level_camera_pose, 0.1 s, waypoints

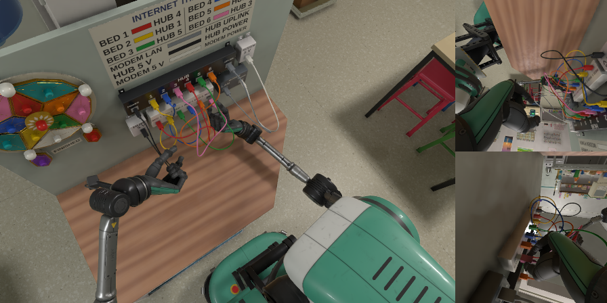R 36 882 553, -36 -82 45, -80 3 -59, 2, tips 16 36 123, 16 60 125, 7 45 63, -10 43 56, -22 41 51. L -67 717 288, 47 6 88, -35 -90 25, 17, tips 15 -24 125, 16 -69 126, 6 -43 74, -10 -40 66, -21 -39 60. Base. Camera 1099, 9 92 39, 100 -9 0
R509721388464418545420503441002t500500500i500500500m500500500r500500500l500500500 L483679322547506588465410525017t500500500i500500500m500500500r500500500l500500500 B500500500

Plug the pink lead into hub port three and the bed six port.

R508721389463418544420505441000t503526488i504472487l501499501
